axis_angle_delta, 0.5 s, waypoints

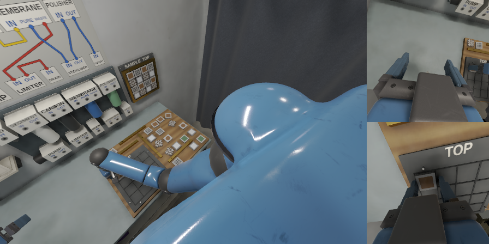R 514 0 54, -1 -1 -100, -1 -100 1, 55. L 491 330 267, 60 0 -80, 0 -100 0, 94. Base. Camera 82 -56 820, 43 -46 -77, -73 -68 0

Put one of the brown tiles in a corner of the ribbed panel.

right position: 0.1 -0.1 1.1; rotation: 0.32 -0.13 0.94 1.0; gripper: 5.6
left position: 0.0 0.0 0.0
base: 0.0 0.0 0.1
